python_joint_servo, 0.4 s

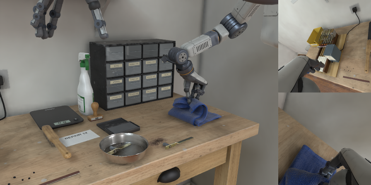R joints 19 48 -54 90 42 -104 172, 272 -331 81, 0 1 -100, -72 -70 -1, 3, tips 14 31 124, 24 48 125, 6 51 125, -10 43 56, -22 42 51. L joints 54 53 -40 105 52 -84 36, 511 242 384, 0 0 -100, -100 0 0, 96, tips 15 12 123, 21 -106 124, 4 -106 125, -13 -107 122, -28 -104 102. Torso joints 845. Camera 280 721 414, 20 -94 -28, -98 -21 1
right.servo_j([0.335, 0.834, -0.939, 1.567, 0.729, -1.821, 2.994])
right.gripper.move(0.003)
right.move_thumb(0.014, 0.031, 0.124)
right.move_index(0.024, 0.048, 0.125)
right.move_middle(0.006, 0.051, 0.125)
right.move_ring(-0.010, 0.043, 0.056)
right.move_little(-0.022, 0.042, 0.051)
left.servo_j([0.950, 0.930, -0.693, 1.834, 0.901, -1.470, 0.620])
left.gripper.move(0.096)
left.move_thumb(0.015, 0.012, 0.123)
left.move_index(0.021, -0.106, 0.124)
left.move_middle(0.004, -0.106, 0.125)
left.move_ring(-0.013, -0.107, 0.122)
left.move_little(-0.028, -0.104, 0.102)
torso.move(0.845)

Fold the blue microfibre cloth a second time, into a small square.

right.servo_j([0.313, 0.806, -0.949, 1.482, 0.702, -1.750, 2.975])
right.gripper.move(0.000)
right.move_thumb(0.020, 0.074, 0.102)
right.move_index(0.016, 0.028, 0.114)
right.move_middle(0.004, 0.032, 0.112)
right.move_ring(-0.010, 0.043, 0.055)
right.move_little(-0.021, 0.042, 0.051)
